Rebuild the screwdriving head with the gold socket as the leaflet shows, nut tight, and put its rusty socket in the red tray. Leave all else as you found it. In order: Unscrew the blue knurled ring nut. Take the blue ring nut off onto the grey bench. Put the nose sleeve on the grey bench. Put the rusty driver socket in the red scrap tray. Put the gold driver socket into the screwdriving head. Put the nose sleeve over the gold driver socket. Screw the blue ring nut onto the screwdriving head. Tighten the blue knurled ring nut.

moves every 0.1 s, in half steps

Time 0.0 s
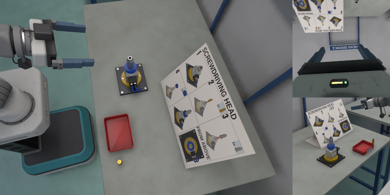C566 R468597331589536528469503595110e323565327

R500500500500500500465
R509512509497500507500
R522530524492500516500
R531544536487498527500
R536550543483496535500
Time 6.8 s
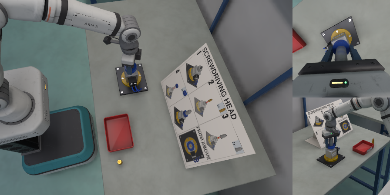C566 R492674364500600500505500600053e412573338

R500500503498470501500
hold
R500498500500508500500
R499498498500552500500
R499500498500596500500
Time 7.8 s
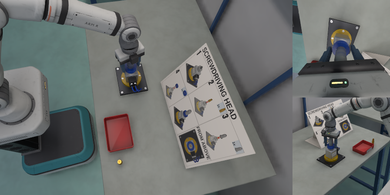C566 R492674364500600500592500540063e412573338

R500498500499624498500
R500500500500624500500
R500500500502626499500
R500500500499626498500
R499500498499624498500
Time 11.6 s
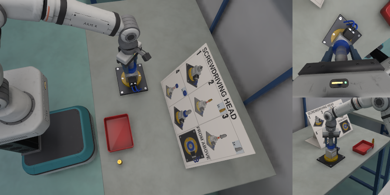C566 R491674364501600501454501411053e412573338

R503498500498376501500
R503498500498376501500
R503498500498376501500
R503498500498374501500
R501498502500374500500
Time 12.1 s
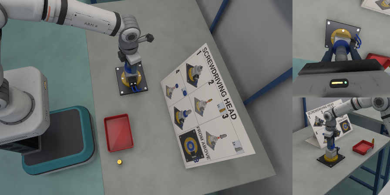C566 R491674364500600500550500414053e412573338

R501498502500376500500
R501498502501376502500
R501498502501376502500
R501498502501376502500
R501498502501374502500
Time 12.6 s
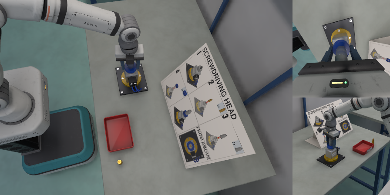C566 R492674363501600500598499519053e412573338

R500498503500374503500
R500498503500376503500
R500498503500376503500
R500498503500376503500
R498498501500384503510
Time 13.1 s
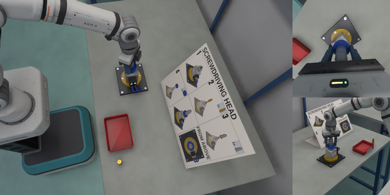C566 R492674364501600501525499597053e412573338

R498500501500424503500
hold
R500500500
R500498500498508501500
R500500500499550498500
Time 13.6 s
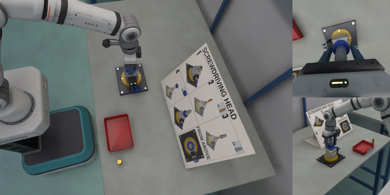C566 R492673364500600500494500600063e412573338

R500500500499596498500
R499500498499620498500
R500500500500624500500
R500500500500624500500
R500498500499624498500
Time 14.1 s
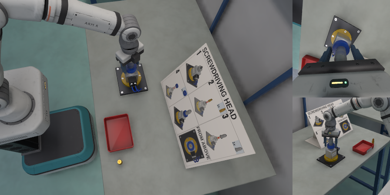C566 R492674364500600500580500560063e412573338

R500498500499624498500
R500500500499624498500
R500500500499624498500
R500500500499624498500
R500500500500626500500
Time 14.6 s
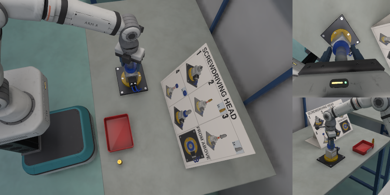C566 R492674364500600500589500454063e412573338

R499500498500626500500
R499500498499624498500
R500498500499624498500
R500498500499624498500
R500500500499624498500
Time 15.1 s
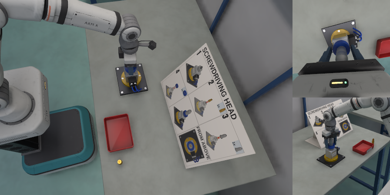C566 R492674364500600500496500400063e412573338

R498500501500624497500
R500500500500624497500
R500500500500624500500
R500500500500624500500
R500500500499626498500
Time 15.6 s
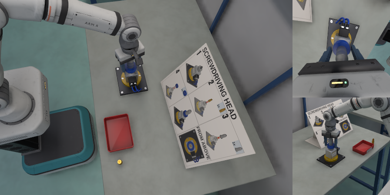C566 R492674364500600500408500460063e412573338

R499498498499626498500
R500498500499624498500
R500500500500624497500
R500500500500624497500
R500498500499616498477
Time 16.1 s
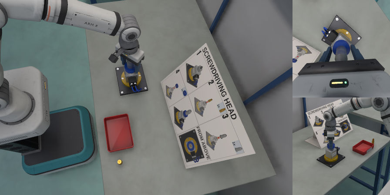C566 R492674364500600500418500557063e412573338

R500498500500574500500
R498500501500530500500
hold
hold
hold
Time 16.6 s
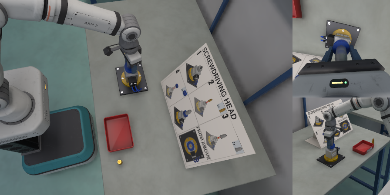C566 R492673364500600500451500587053e412573338

R499500498500448500500
R499500498501398502500
R499500498501376502500
R499500498500376503500
R499500498500374503500
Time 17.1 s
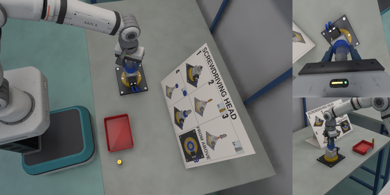C566 R492673364501600500401501515052e412573338

R499500498500374503500
R502500499500374503500
R502500499500374503500
R502500499500374503500
R502500499500374503500
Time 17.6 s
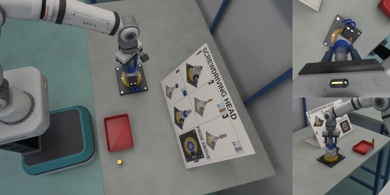C566 R491673364501600501444501417052e411572338

R502500499498376504500
R503500500498376501500
R503500500498374501500
R503500500498374501500
R503500500498374501500
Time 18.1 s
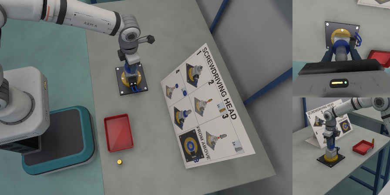C566 R491673364500600500550500414052e412573338

R504500502500376500500
R502500503500376500500
R502500503501374502500
R502500503501374502500
R502500503501374502500
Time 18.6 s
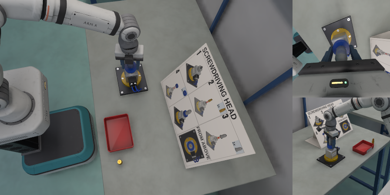C566 R492673363501600500600499508052e412573338

R501500504501374502500
R500500503500374503500
R500500503500376503500
R500500503501376504500
R500500503500374503500
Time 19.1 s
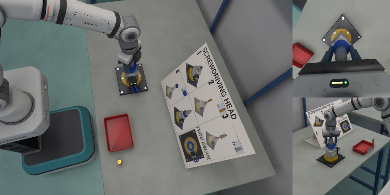C566 R492673364500600501536499593052e412572338

R498500501500382503511
R498500501498426501500
R498500501498472501500
hold
R500500500500508500500
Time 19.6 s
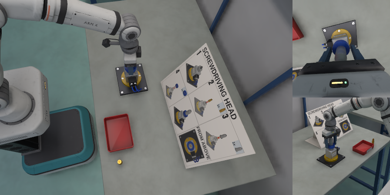C566 R492673364500600500492500600063e412573338

R500500500500548500500
R500498500500594500500
R500498500499618498500
R500500500499622498500
R500500500499622498500
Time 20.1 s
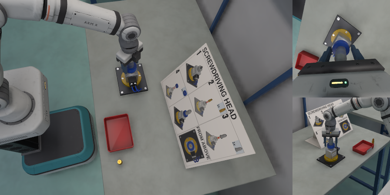C566 R492673364500600500572500569063e412573338

R500500500499622498500
R500500500499622498500
R499500498500624500500
R499500498500624500500
R500498500499614498477
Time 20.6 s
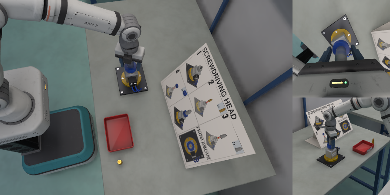C566 R492673364500600500594500467063e412573338

R500498500499572498500
R500498500500528500500
hold
hold
hold
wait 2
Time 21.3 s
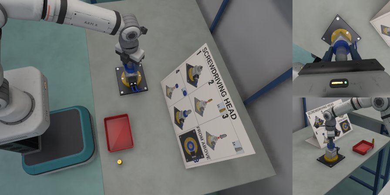C566 R492673364500600500585500447053e412573338

R500500500500452500500
R500500500501402502500
R500500500501378502500
R500500500501378502500
R500500500501378502500
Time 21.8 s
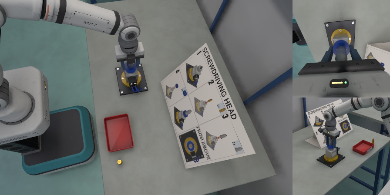C566 R492673364501600500598499522053e411572338

R500500500500378503500
R500500500500378503500
R500500500500378503500
R501500502500376503500
R501498502500384503500
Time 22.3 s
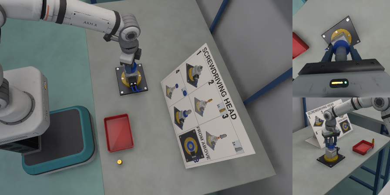C566 R492673364500600500524500597053e411572338

R500494500500426503500
R501488502500472500500
R501488502
hold
hold
hold
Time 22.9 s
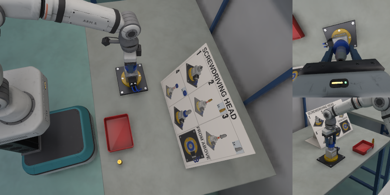C566 R492671364500600500492500600053e411572338

R499472498500506500500
R499444498500512500500
R499422498500522500500
R502418499500530500500
R510422503500536500500
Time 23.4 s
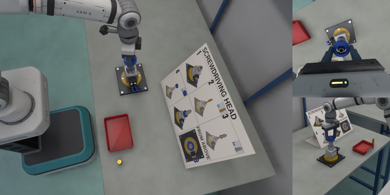C566 R492657364500600500506500600053e407570336

R521432509500540500500
R551466522500546500500
R578502532500552500500
R590540539500558500500
R587562538499564498500
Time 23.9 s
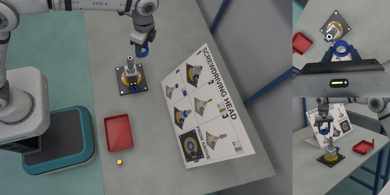C566 R506652370499600500548500588053e419578341

R579580534499568498500
R571592530499568498500
R560606525500568497500
R548614522500566497500
R533618515500560497500
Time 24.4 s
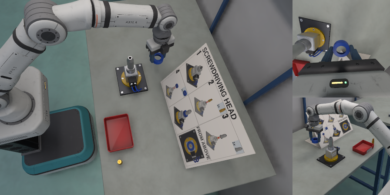C566 R522673376499600500587501549053e437597347

R523616511500552497500
R511592505499538498500
R504564502500522500500
R500538500
R499522498502502499513
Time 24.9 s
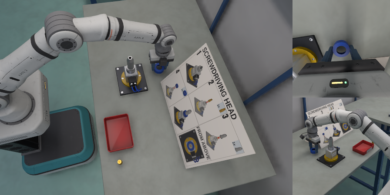C566 R527698378499600500599501516053e443607350

R500510500
hold
R498500501
hold
hold
hold
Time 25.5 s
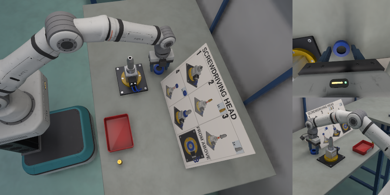C566 R526699378500600500599500516066e444608350

R499470498499502498500
R496438498500506497492
R484406495503522490500
R469392488507540485500
R454384481512552479500
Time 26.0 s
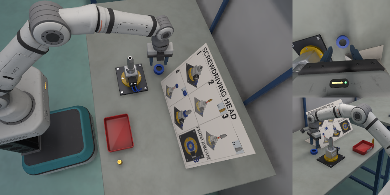C566 R523682377506600502600494500058e435595347

R444388477515558477500
R438396476518560477500
R435402475520560480500
R433410472523560484500
R429414470525560484500
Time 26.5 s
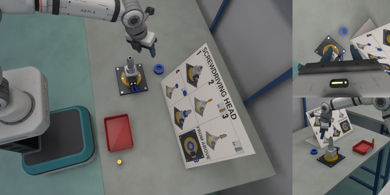C566 R509658372527596509586480452058e407570337

R420422469526558488500
R416434467524554495500
R429470470520544500500
R448508479515536504500
R476556488514534505500
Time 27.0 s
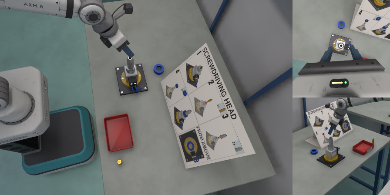C566 R490643364539591513553490416058e382560329

R500588497514536505500
R517596503511528505500
R523584508508518504500
R520564508
R517546507500502500460
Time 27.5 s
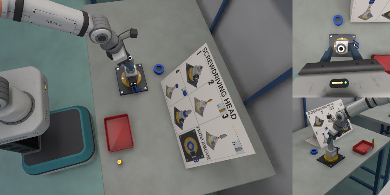C566 R492665364538592512531500405058e393563332

R510522503500500500460
R504506502500500500460
hold
R500500500500500500468
hold
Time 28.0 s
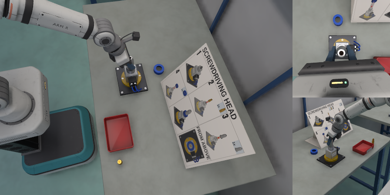C566 R494668364538592512530500405031e396564333

hold
hold
hold
hold
R500472500
R500444500
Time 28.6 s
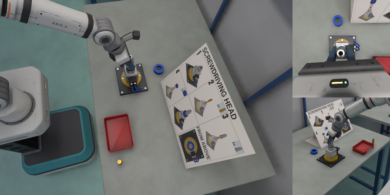C566 R494666364538592512530500405029e395564333

R498424501
R498424504
R489442518500496500500
R477468539500494500500
R464508566500490500500
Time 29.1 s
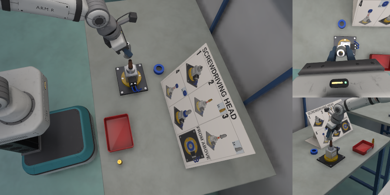C566 R490651370538592513533500406029e387561331

R456544582500486500500
R451572585500482500500
R451586582500482500500
R457598573501482502500
R463604564501482502500
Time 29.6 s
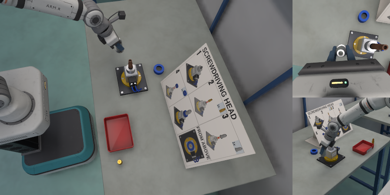C566 R479672391535592518547500412029e391564339

R471608548502482499500
R479606535502484499500
R489586518
R496560505500496500500
R497534500
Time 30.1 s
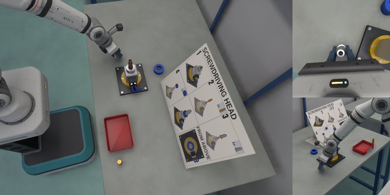C566 R475694397533592522555500417029e402570349

R500520500500500500519
R500510500
hold
hold
hold
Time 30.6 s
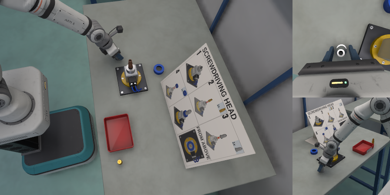C566 R475696397534592522555500416048e404571350

hold
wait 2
R494474495
R485448489500500500496
R477420482500502500500
R477406475500506500500
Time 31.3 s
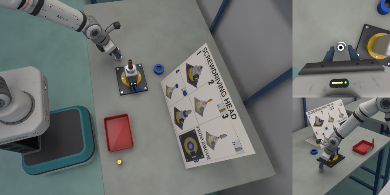C566 R472686395534592522555500416044e397567345

R483394463500512500500
R491390450500516500500
R507396435498518501500
R526410424498518501500
R548434413500518500500
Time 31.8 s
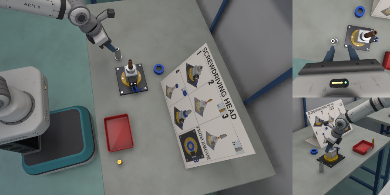C566 R471661383536592518545500410044e379560332

R563460410500518500500
R573496420500516500500
R574530439500514500500
R561554468
R543562491499504498500
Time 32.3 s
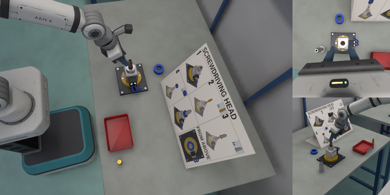C566 R489660363538592513532501405044e388561330

R527556503499502498500
R519544506500502500463
R511524505
hold
hold
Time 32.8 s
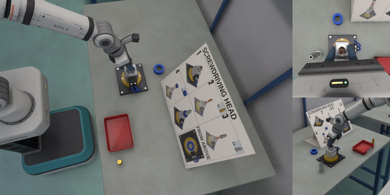C566 R493669364538592512530500405034e396564333

hold
hold
hold
hold
hold
hold
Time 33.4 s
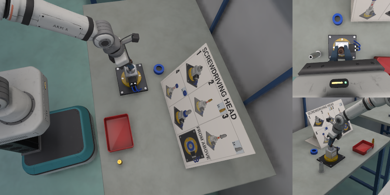C566 R493669364538592512530500405018e396564333

R499476498
R497454492
R493448466
R489462437
R485486407
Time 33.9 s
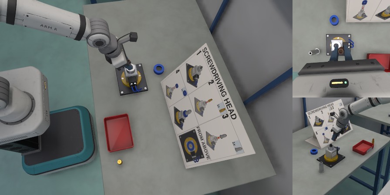C566 R491660355538592513531501405018e390562329

R480504391
R478520385
R478530385
R479538386
R479544386498502501500
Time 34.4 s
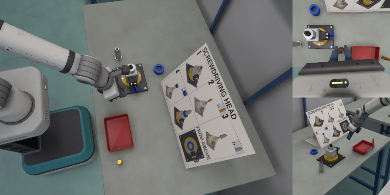C566 R486667325538592513530501405018e386560322

R482548390
R482552394
R482554404
R485552415
R487544435
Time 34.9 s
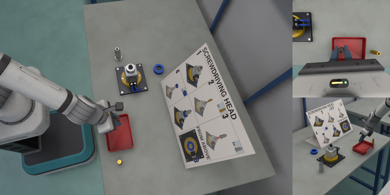C566 R482679301538592512530500405018e392563313

R491534454
R496518478
R500506493500500500500
R500500500
hold
R500502500
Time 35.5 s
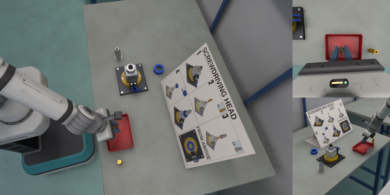C566 R480684295538592512530500404018e395564310

R502522499
R502546499
R502556499
R502552499
R500538500
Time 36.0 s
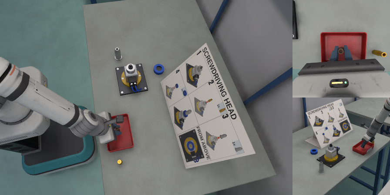C566 R481693295538592512530500404018e403568307

R500524500500500500518
hold
hold
hold
hold
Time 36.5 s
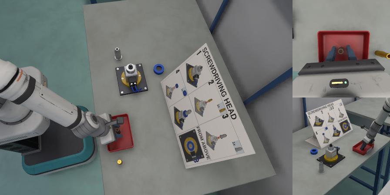C566 R481697295538592512530500404035e405569307

hold
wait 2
R494476499
R488450497500502500500
R484434495500506500500
R486438491501512504508
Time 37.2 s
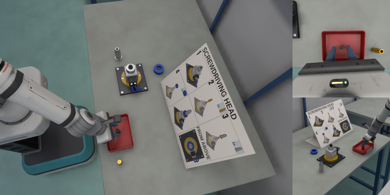C566 R479689294538592511528500404036e398565309

R492452479501530509500
R498466470501548512500
R503480463501558512500
R506486461500562510500
R503492460499564508500
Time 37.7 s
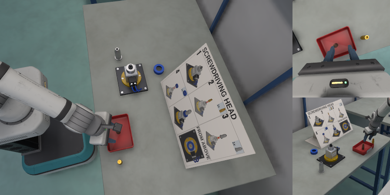C566 R478681288533594500493502400044e393563311

R503494460497564507500
R506498461496564505500
R506500461494564502500
R506504461493564497500
R505506462492564496500
